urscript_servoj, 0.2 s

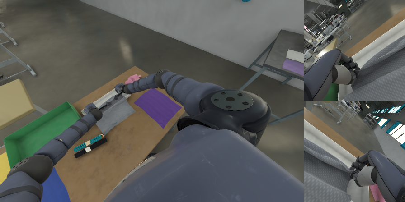R joints 63 21 -109 46 2 -17 102, 717 -185 48, 27 4 -96, 95 14 27, 0, tips 17 44 122, 22 58 125, 4 55 124, -13 51 122, -27 53 110. L joints 55 7 -95 54 3 -53 98, 671 45 57, 27 4 -96, -95 -14 -28, 0, tips 16 -43 123, 22 -55 126, 4 -52 124, -13 -48 121, -27 -50 110. Torso joints 851. Base. Head -40 56. Camera 105 -46 750, 43 -36 -83, -64 -77 0
servoj([1.0909, 0.3649, -1.9089, 0.8062, 0.0275, -0.2956, 1.7747]) # right
rq_move(255) # right
set_thumb([0.017, 0.044, 0.122]) # right
set_index([0.022, 0.058, 0.125]) # right
set_middle([0.004, 0.055, 0.124]) # right
set_ring([-0.013, 0.051, 0.122]) # right
set_little([-0.027, 0.053, 0.110]) # right
servoj([0.9640, 0.1284, -1.6543, 0.9377, 0.0518, -0.9220, 1.7058]) # left
rq_move(255) # left
set_thumb([0.016, -0.043, 0.123]) # left
set_index([0.022, -0.055, 0.126]) # left
set_middle([0.004, -0.052, 0.124]) # left
set_ring([-0.013, -0.048, 0.121]) # left
set_little([-0.027, -0.050, 0.110]) # left
set_torso([0.851])
set_base([0.000, 0.000, 0.0000])
set_head([-0.6950, 0.9761])

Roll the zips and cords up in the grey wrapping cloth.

servoj([1.1338, 0.3598, -2.0081, 0.8250, 0.1056, -0.2976, 1.7890]) # right
set_thumb([0.018, 0.056, 0.117]) # right
set_index([0.021, 0.047, 0.121]) # right
set_middle([0.004, 0.051, 0.123]) # right
set_ring([-0.013, 0.052, 0.122]) # right
servoj([0.9663, 0.1309, -1.6463, 0.9432, 0.1009, -0.9224, 1.6664]) # left
set_thumb([0.017, -0.059, 0.117]) # left
set_index([0.020, -0.042, 0.121]) # left
set_middle([0.004, -0.048, 0.122]) # left
set_base([0.000, 0.000, 0.0001])
